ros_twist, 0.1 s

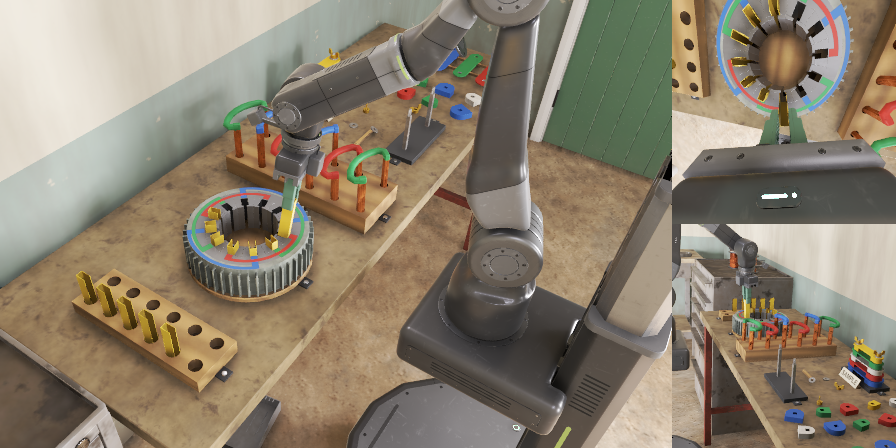R 441 81 165, 8 12 -99, 27 -96 -10, 13. Base. Camera -65 776 891, 37 -64 -67, -84 -54 5

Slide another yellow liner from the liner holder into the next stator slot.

twist: {linear: {x: 0.005, y: 0.010, z: -0.005}, angular: {x: -0.04, y: 0.01, z: 0.01}}
gripper: {position: 0.010}
cmd_vel: {linear: {x: 0.000, y: 0.000}, angular: {z: 0.00}}
